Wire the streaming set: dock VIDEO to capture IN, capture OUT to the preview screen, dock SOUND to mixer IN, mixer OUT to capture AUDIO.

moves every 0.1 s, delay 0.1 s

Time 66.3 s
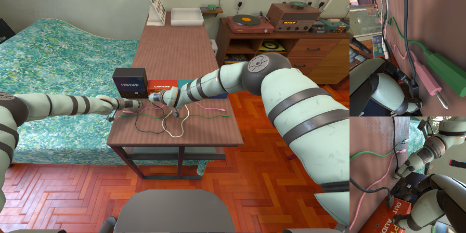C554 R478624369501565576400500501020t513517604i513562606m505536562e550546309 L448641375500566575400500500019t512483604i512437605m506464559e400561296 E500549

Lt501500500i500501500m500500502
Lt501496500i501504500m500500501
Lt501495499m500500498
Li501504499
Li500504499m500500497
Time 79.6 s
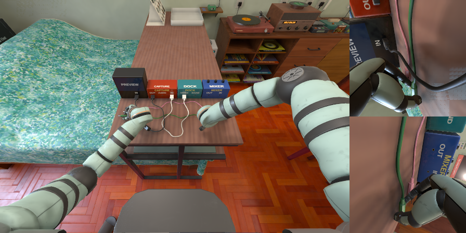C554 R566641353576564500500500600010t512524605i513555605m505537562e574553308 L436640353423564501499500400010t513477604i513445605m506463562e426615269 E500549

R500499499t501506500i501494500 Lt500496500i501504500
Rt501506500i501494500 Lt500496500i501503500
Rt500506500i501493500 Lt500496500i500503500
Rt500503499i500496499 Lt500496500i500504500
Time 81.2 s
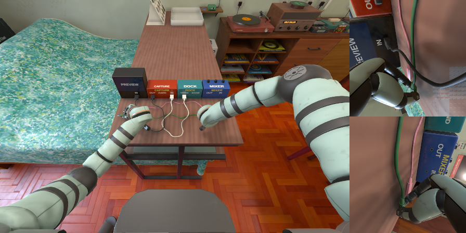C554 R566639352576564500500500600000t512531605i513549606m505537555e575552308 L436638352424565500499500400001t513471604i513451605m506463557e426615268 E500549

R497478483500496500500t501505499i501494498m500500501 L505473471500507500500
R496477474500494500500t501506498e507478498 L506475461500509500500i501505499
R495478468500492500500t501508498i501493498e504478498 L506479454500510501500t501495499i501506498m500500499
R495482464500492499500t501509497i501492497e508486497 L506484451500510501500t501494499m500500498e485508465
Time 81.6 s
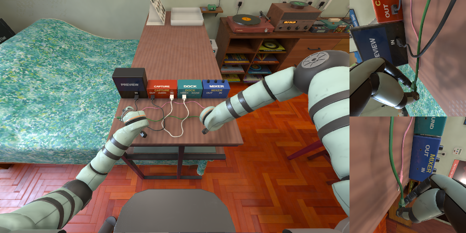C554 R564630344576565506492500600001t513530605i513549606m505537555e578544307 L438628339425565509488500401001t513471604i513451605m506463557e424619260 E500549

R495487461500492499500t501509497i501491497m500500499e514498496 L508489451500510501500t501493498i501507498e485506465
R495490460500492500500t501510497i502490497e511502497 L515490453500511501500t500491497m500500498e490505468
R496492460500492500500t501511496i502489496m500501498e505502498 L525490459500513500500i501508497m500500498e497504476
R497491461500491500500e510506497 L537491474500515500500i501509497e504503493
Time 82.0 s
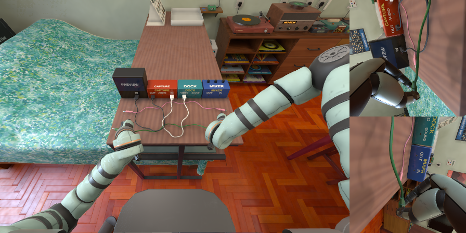C554 R562625328575565516479500598000t513530605i513550606m505537555e583540306 L444623319427564522471500404000t513470604i513451605m506463555e418621245 E500549

R498490464500489499500e514507496 L545492490499517501500m500499498e511501509
R501490478500486499500m500500499 L549492502499517501500e517500520
R504491493500483500500e524494489 L550492509500516500500e519499526
R506492503500482500500t501509497i501491497e533493483 L550493511500515499500e520498528
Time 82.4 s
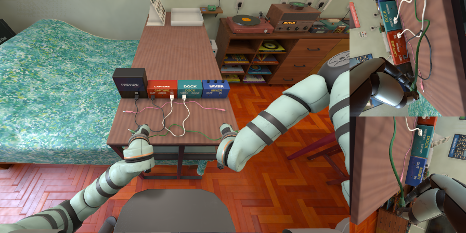C554 R562621317570564530460500592001t513531604i513549606m505538553e588541304 L463620317434564539449500414001t513470604i513451605m506462553e422622247 E500549

R507492508500481500500t501506498i501494498e536490479 L550493512500516499500
R507492515500481500500t501507498i501493498m500499501e532486477 L549493513500516500500
R507493521500481500500t501508498i501492498e528483476 L547494514500516500500
R507495527500481500500t500510497i501491497e526484476 L545496518500517499500e507493517
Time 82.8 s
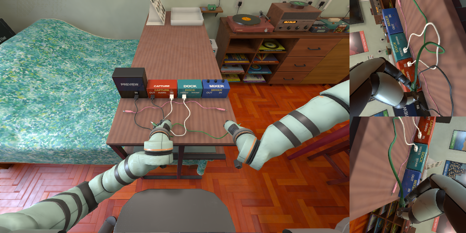C554 R564618322559565548437500577001t513530605i513550606m505537553e602536296 L485617323444564553431499428000t513470604i513451605m506462553e430620259 E500549

R505497531500481500500t501510497i502489497e522489478 L543497523500517499500e510483535
R504501534500481500500t501511497i502489496m500501499e518496482 L541499528500516500500e504477545
R503504537500481500500e515503487 L538502533500517500500
R502505536501481501500e511507490 L534502536500517499500e500485522
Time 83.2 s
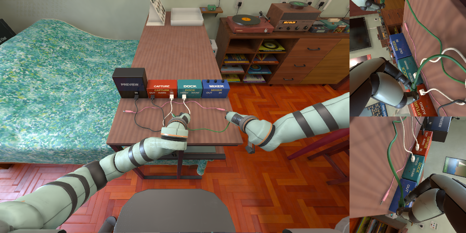C554 R566618337543564563417501556000t513530605i513549606m505538553e612532286 L504617334458564565415499447000t512470604i513451605m506462553e436614273 E500549

R501506534501482501500e508512494 L530504538500516499500e501471535
R500506535500482500500e504515499 L529505539500516499500e496475528
R499507536500482501500e501518503 L527506540499516499500e506465533
R496506533500482501500e502526502 L526511540499516499500e508463533
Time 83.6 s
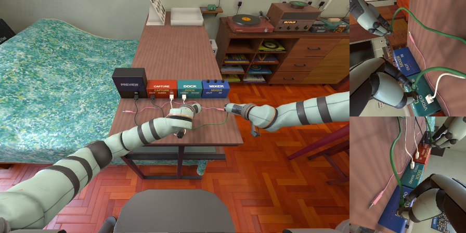C554 R566622353524564573405500531000t513531605i513549606m505538553e615536283 L518620351475564573405499468000t512470604i513451605m506462553e439603286 E500549

R494506527500483501500e507537495 L522516538500516499500t502491498e512468525
R496505517500486501500 L515518529500514499500
R497502511500491499500e512556480 L508516520500511499500
R501500507501494499500e508559477 L505516514500509499500
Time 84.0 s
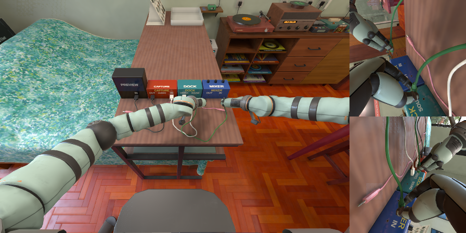C554 R564625363506565576400500508001t513530605i513549606m505538553e618551280 L528628365491564576401499489000t512470604i513451605m506462553e443590296 E500549

R501499502501495500500e503546482 L503515510500508499500
R500498500501495501500 L501511506500507500500
Rt500509497i501491497 L499505503500504500500
Rt500508497i501492497 Lt502494498i501506498
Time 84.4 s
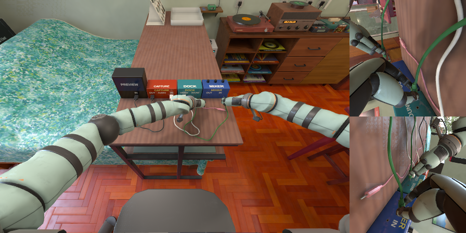C554 R565626365501564577400500501001t513530605i513549606m505538553e620569273 L530633370499564577400499500001t512470605i513451605m506462553e446586299 E500549

Rt500507498i501493498 Lt502496499i500503499m500500501
Rt501506498i501495498m500499502 Lm500501502
Rm500499503 Lm500501503
hold
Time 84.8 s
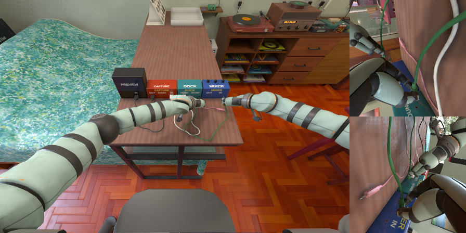C554 R565625365500564577400500501001t513530605i513550606m505537554e620569273 L530634370500564577400500500001t513471605i513451605m506463554e447586299 E500549

R498498499i501494499m500500502 L498499498
R497498499
hold
hold
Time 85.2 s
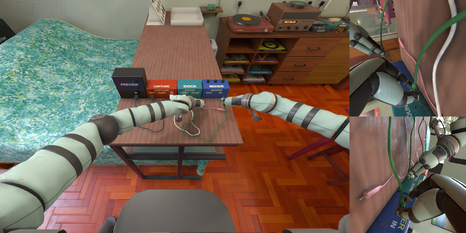C554 R564625365500564577400500501001t513531605i513550606m506537556e620569273 L529634370500564577400500500001t513471605i513451605m506463556e446586299 E500549

hold
L499499502
L499499507
L499499509
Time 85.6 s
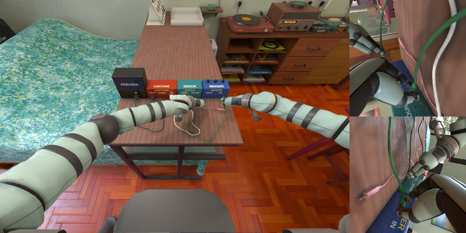C554 R564625365500564577400500501001t513530605i513550606m505537556e620569273 L529634371500564576400500500001t513471605i513451605m506463556e447586299 E500549

Rt500505499m500500501 L499499508
L498498506
L499497503
L499498502
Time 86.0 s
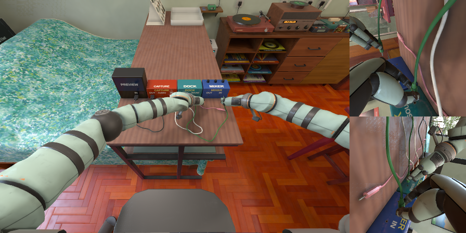C554 R564625365500564577400500501001t513530605i513550606m506537557e620569273 L529634375500564577400500500001t513471605i513451605m506463556e450583300 E500549

L499499502
L499498504
L499498505
L498498503
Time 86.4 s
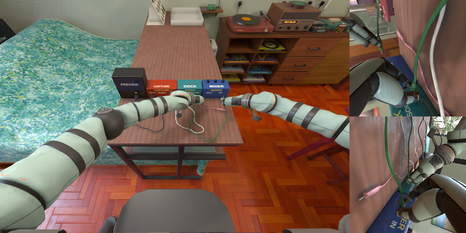C554 R564625365500564577400500501001t513530605i513550606m506537557e620569273 L530634377500564577400500500001t514471605i513451605m506463556e452581301 E500549

Lt499496499m500500501
Lt499495498i501505498
Lt499496499i501504499
L499498499500501500500t499494498i501505498
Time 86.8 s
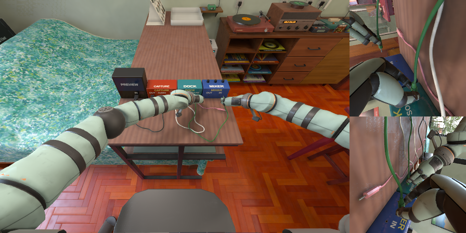C554 R564625365500564577400500501001t513530605i513550606m506537557e620569273 L529634377500564577400500500001t513471605i513451605m506463557e452580301 E500549

L499499500500503500500t500491497i501508498m500500499
L498499502500504500500m500500498
L498499502500505500500t500489496i501510496
L498499502500505500500t500488496i502513495m500500498
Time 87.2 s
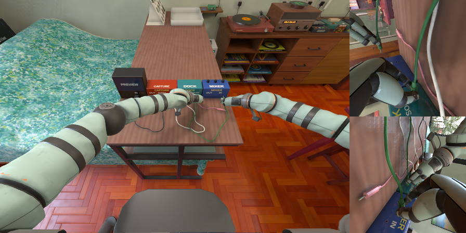C554 R564625365500564577400500501001t513530605i513550606m506537557e620569273 L530635378504564576400500505000t514470604i513451605m506463555e453578303 E500549

L499502500499505500500t500486495i503514494m500499498e522469506
L495499505500504500500t500484494i503516494
L492496510501503500500t500480492i503516493e526477499
L493496510500503500500i502518492e521489496
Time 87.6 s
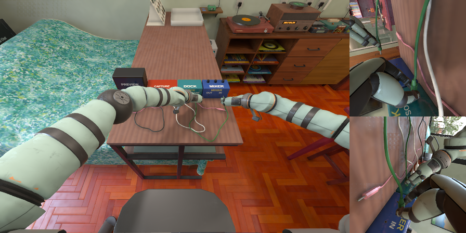C554 R564625366501564577400500501001t513530605i513550606m506537557e620570274 L530635381509564576401500512000t516469604i515451605m506462553e461567306 E500549

L494497508500502500500t499482493
hold
L495499503500500501500
hold
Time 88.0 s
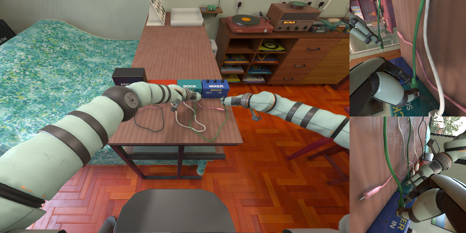C554 R564625366500564577400500501001t513530605i513550606m506537557e620570275 L529634382512565576401501515000t517467603i517450606m506462553e465563305 E500549

L497500503
hold
hold
L498506498501495500500
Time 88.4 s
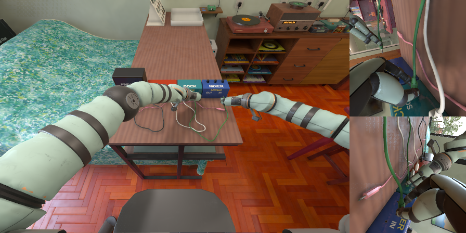C554 R564625366500564577400500501001t513530605i513550606m506537557e620570275 L529634382512565575401500515000t517467603i517449606m506462553e466563305 E500549

L502504492501493500500e470523503
L510503485499497500500e470539496
L504497492500497499500e477546489
L496494498501496500500t507478491i500514493e487534489
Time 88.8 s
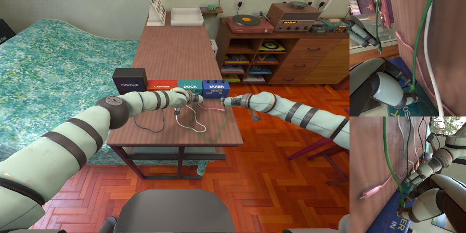C554 R564626365501564577400500501001t513530605i513550606m506537557e620570273 L531636378506565576400500508001t509472605i517455604m506462553e458572303 E500549

L495495499e495515494
Lt507480492i498514494e499503499
Li497516492
L498498497500500499500t507480492i498518492
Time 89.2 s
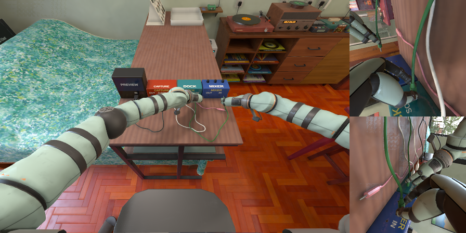C554 R564625365500564577400500501001t513530605i513550606m506537557e620569273 L529634379503564576400499505000t511469604i517451605m506462553e453580301 E500549

Lt508482493i500517493m500500499
Lt507488496i496511496
Lt507487495
L499497498t505492497i499508497
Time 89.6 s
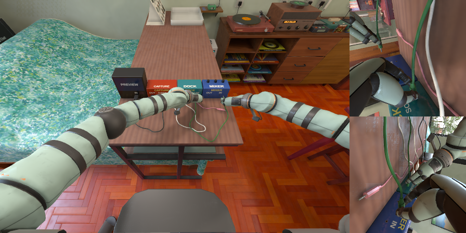C554 R564625365500564577400500501001t513530605i513550606m506537557e620569273 L529634379504564576400500505000t513469604i515451606m506462552e453581301 E500549

L499497499t501496499i501504499
L498497500t499500500i503500500
R498500500 L498497500t498500500i501499500
R499502501 Lt499501499i501498500
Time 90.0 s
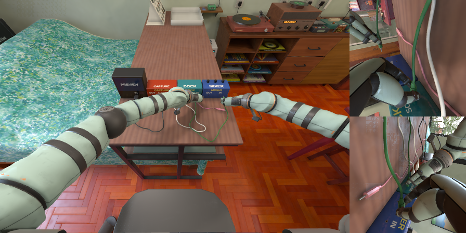C554 R564625365500564577400500501001t513530605i513550606m506537557e620569273 L529634379504564576400500505002t513471605i515450606m506462552e453580301 E500549

R499505502 Li501498500
R499507503 Lt499505500i501496500m500500501
R499508504 L499492495t499506501i499494500m500501505
R499508504 L499484491t500506501i498496500
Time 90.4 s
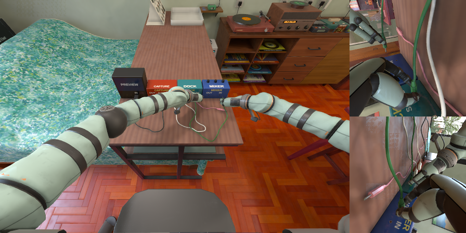C554 R564629367500564577400500501001t513530605i513550606m506537557e618572274 L529634380504564576400500505006t512473604i516446606m506462553e454580301 E500549

R499507504500500500500 L500479484500499500500i497498500m499500505
R498506503 L500478478500498500500m499500505
R498505502 L500481476501497500500m500500505
R499504501 L500486478500497500500m500501503
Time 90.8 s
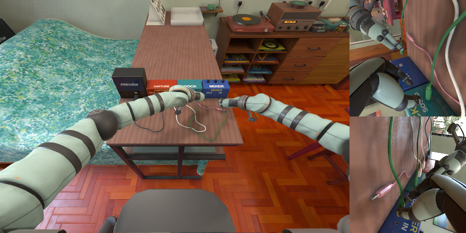C554 R564633369500564577400500500001t513530605i513550606m506537557e616577275 L529626373502564576400500503011t512478605i513443606m505463559e446583301 E500549

L500492486500498500500m500500502
R499499500 L500496494
hold
R499498499
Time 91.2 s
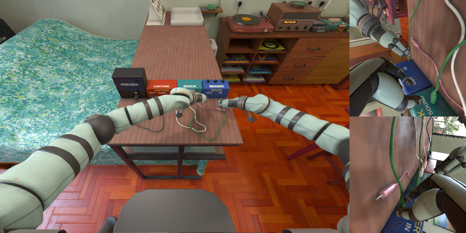C554 R564634370500564577400500500001t513530605i513550606m506537557e615578275 L529623368500564577400499501011t512478605i513443606m505463562e443586299 E500549

hold
R499498502
R498499507
R498499510
R498499510 L499499499
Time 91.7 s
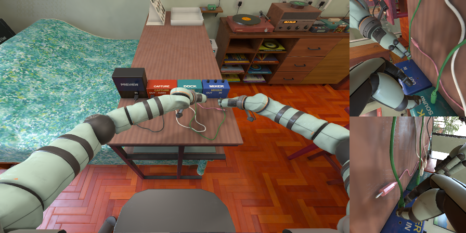C554 R564634372500564577400500500001t513530605i513550606m506537557e613579277 L529623368500564577400499501011t512478605i513443606m505463562e443586299 E500549

R499499507
R499498504
R499497502
R499497502
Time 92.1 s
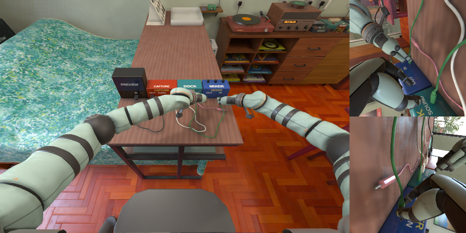C554 R564635375500564577400500500001t513530605i513550606m506537557e611580278 L530623368500564576400499501011t512478605i513443606m505463562e443586299 E500549

R500497504
R500497506
R500498504
Rt499506498
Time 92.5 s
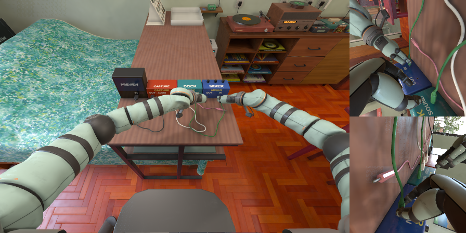C554 R564634377500564577400500500001t513530605i513550606m506537557e610581280 L529623368500564577400499501011t512478605i513443606m505463562e443586299 E500549

hold
hold
R500498502500498500500t500507498i501492498
R501498504500496500500t500510497i501490496m500500498
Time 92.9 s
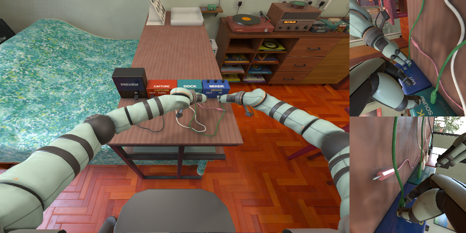C554 R564634378500564577400500500001t513530605i513550606m506537557e609581280 L530623368500564577400499501011t512478605i513443606m505463562e443586299 E500549

R500498505500495500500i502489496
R500498505500495499500t501513495i502488495m500500498
R500498506500496499500t501515495i502486495m500500498
R500498507501496500500t500516494i502484494m500500498
